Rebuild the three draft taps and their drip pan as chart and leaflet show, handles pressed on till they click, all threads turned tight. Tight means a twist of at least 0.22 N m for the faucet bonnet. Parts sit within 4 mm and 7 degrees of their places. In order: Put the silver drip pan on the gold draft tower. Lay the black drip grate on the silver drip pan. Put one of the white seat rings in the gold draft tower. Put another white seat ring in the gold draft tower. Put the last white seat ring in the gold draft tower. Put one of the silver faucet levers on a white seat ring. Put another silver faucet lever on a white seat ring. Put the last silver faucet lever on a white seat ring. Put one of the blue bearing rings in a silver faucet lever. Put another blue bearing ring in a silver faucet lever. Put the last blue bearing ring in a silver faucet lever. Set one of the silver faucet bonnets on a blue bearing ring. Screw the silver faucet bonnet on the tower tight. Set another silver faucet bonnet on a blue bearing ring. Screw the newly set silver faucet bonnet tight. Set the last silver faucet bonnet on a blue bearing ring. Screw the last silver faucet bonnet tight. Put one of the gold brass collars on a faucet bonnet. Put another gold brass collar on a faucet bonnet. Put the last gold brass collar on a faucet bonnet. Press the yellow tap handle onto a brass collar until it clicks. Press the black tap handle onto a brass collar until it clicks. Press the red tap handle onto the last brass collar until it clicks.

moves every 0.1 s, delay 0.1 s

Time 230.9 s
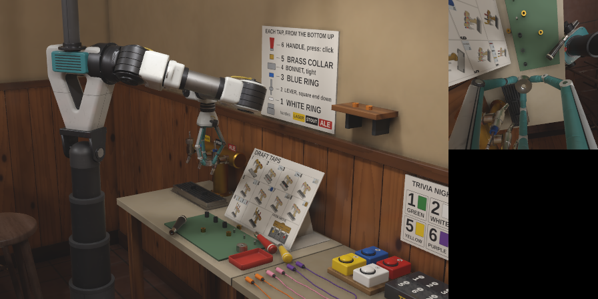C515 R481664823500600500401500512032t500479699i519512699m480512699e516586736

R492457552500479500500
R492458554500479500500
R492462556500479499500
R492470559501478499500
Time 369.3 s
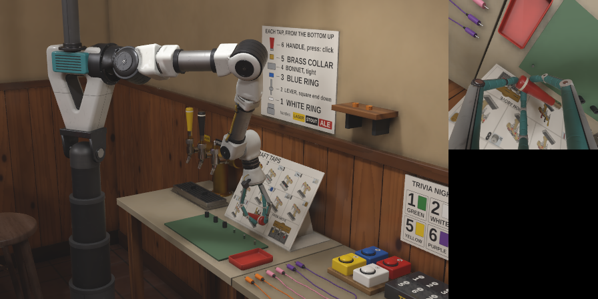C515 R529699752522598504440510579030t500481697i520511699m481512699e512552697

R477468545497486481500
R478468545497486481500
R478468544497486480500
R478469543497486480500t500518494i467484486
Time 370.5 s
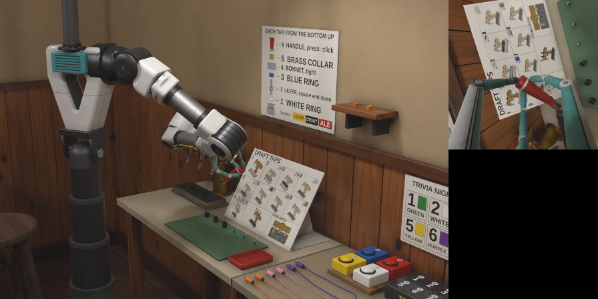C515 R511666799574564519434564540030t500481697i520512699m481512699e498615704

R479470542497485481500
R479471542497486480500
R479471543497486481500
R480471542497486481500i466485486m532485487
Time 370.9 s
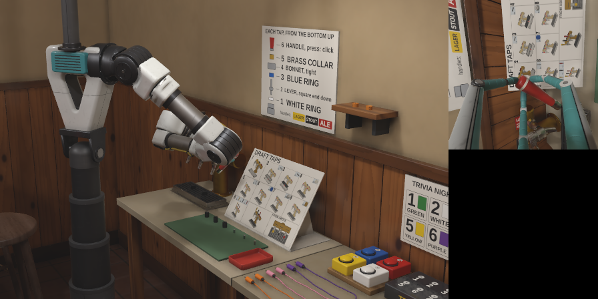C515 R505655815582548531445579526030t500481697i520512699m481512699e494623717

R480470542497485481500
R480470542497485481500
R481470542497485481500e504496529
R481471542497485481500e505493528
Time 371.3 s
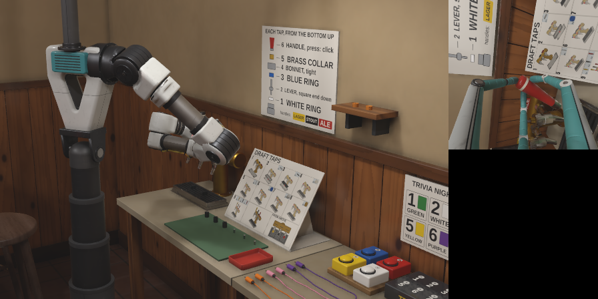C515 R499644831585530543460591514030t500481697i520512699m481512699e493627728

R481470542497485481500
R481470542497485481500t500517495i466486486m532485486
R481470542497485481500
R482470542497485481500
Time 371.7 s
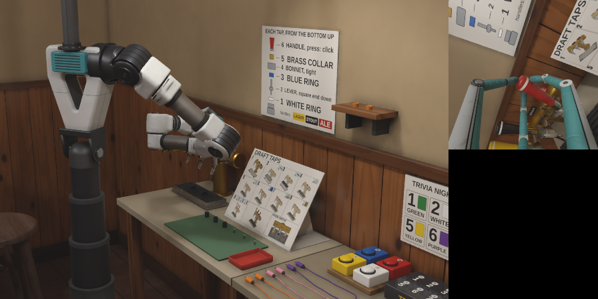C515 R493633846581513557480598505030t500482697i519512699m481512699e494625739

R483472540497486482500
R488479528497490487500
R493488514
hold
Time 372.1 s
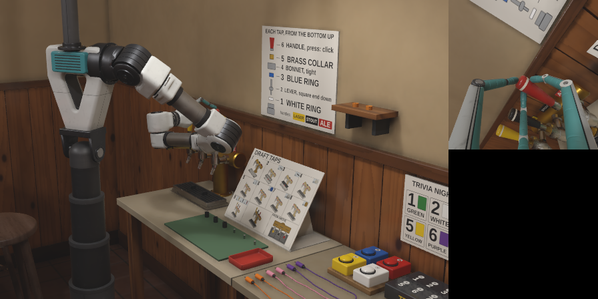C515 R488624860574501568499600500030t500482697i519513699m481512699e496622746

Rt500516495m533486486
hold
hold
hold
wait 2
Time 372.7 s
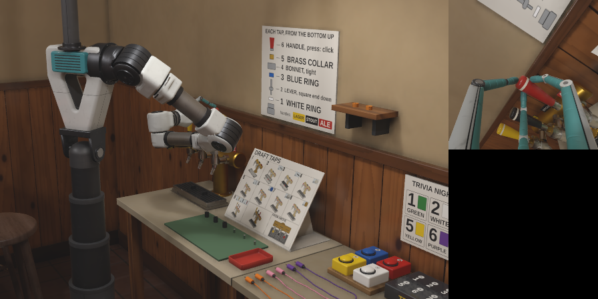C515 R488624860573501568499600499030t500482697i519513699m481512699e496621746

R499499499
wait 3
R498503501495500497500
R498506502491500494500t500515496i466486486m534486486
R498508502491500494500
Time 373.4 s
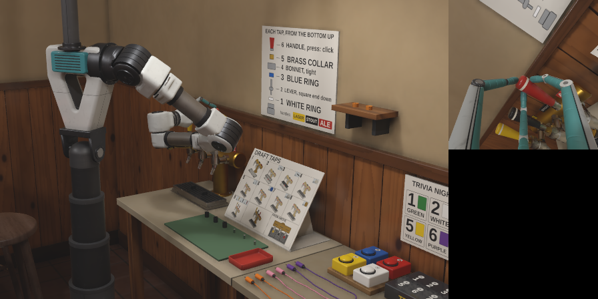C515 R488625860573502568501600496030t500482697i519513699m481512699e496621746

R499508501
R499508500
R498508499
R498505499
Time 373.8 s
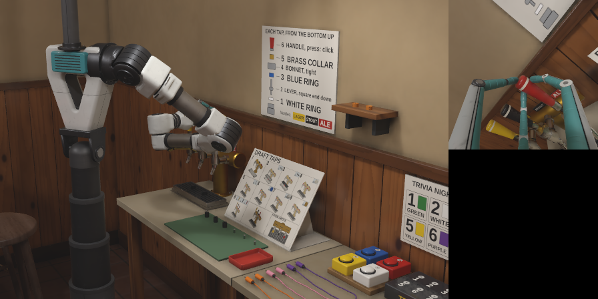C515 R488628861573503568505599490030t500482698i519513699m481512699e496621747

hold
hold
hold
R498504500
R498510500
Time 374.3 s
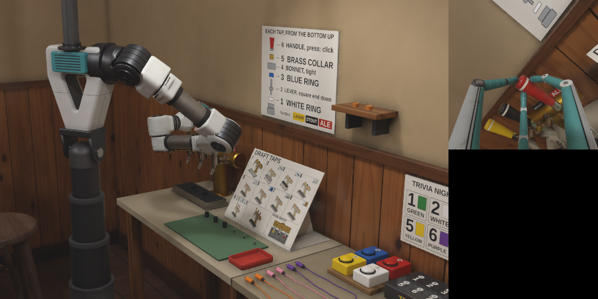C515 R488629861573503568505599490030t500482698i519513699m481512699e496622747

R498515500
R498516499e501500498
R498517499t500515495i464487485e501500498
R499520499i463488484
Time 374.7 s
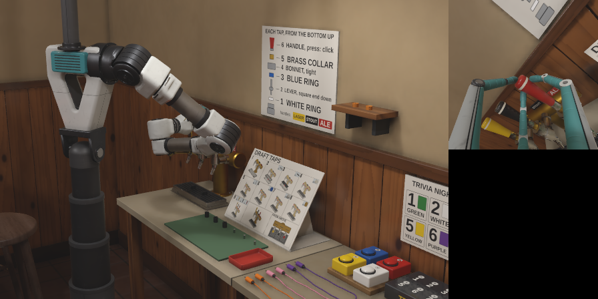C515 R488632861573502568506599491030t500479699i520510699m481510699e495623747

R499518500
R499514500t500527491i470488488m529488488
R499506500
R499498500
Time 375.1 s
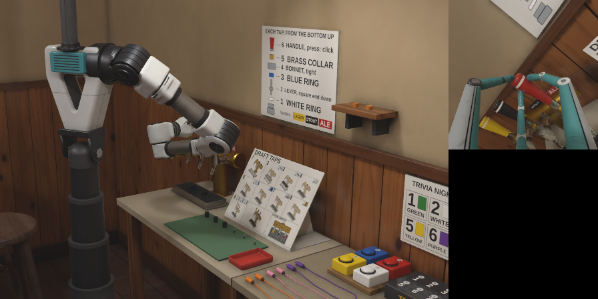C515 R488634861573500568507599493032t500472699i520503698m482503698e495623747

R499491500
R499486500
R498487500t500525493i469486487m530487487
Rt500520494i470483487m531482486
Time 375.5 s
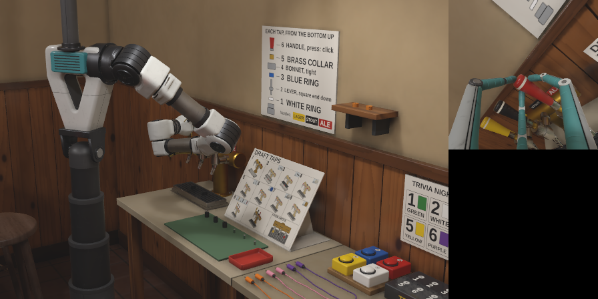C515 R488633861573503568505599490029t500478698i520509698m481508699e495622747

hold
Rt500516495i472480487m533482485
R498495499
Ri471477486m533485485
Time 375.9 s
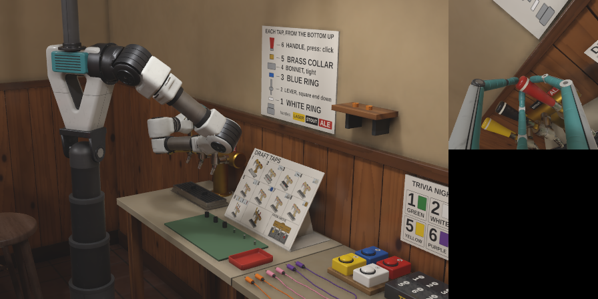C515 R488632861573504568505599489028t500483697i519512699m481508698e496622747

R499496499t500507498i485488495m517492494
R499498499t500499500i500499500m500499500
R499499499t500498500i501500500m499499500
R499501499t500497500m499499500
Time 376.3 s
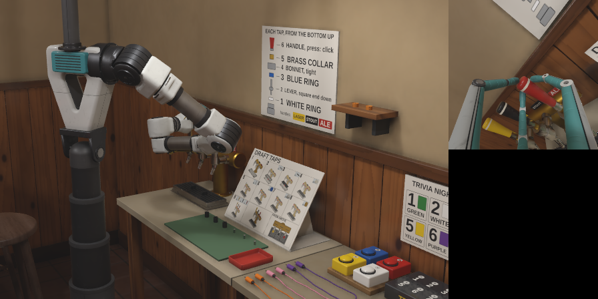C515 R488631861573503568505599490029t500484697i521513699m480509699e496622747

R493502495t500497501i501501500m499501500
R484502486t500497500i502501500m498501500
R474499477t500494501i504503500m495504500
R468495471t500487501i509505500m491507500
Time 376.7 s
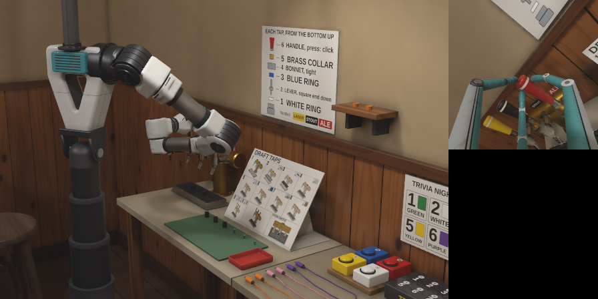C515 R485632858573503568505599490035t500479697i523514699m477510699e495623746

R465492468t500481502i513507500m487510500
R463490466t500480501i514507500m486510500e487515490
R462488465t500487501e480522484
R462486465m495504500e472529478
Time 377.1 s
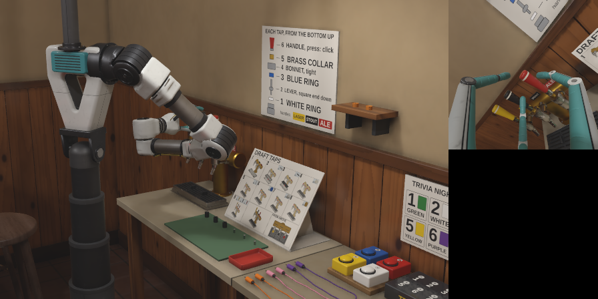C515 R473629847573503569505599490072t500457699i537522699m463520699e491627744

R469488471e474526478
R481492482t500499500e484516485
hold
hold
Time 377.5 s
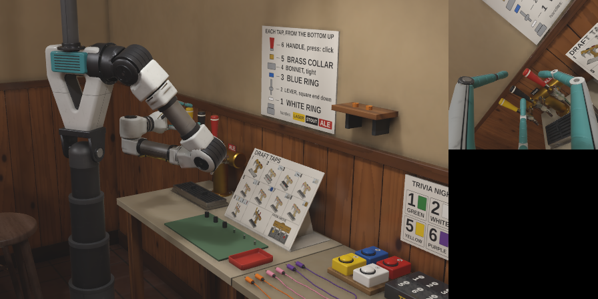C515 R464626838573503568505599490079t500454699i540523699m460523699e483636738

hold
hold
R498499499
hold
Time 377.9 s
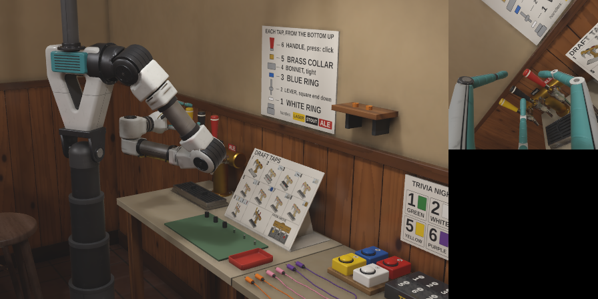C515 R464626838573503568505599490079t500454699i540523699m460523699e482636738

hold
hold
hold
hold
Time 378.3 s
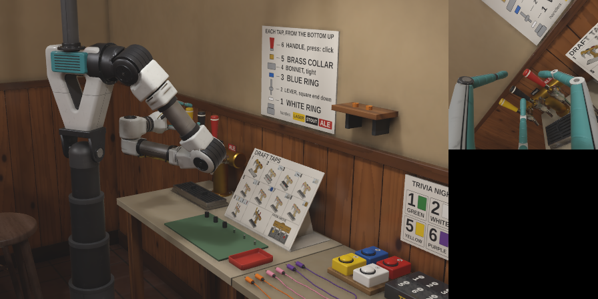C515 R464626838573503568505599490079t500454699i540523699m460523699e482636738

done
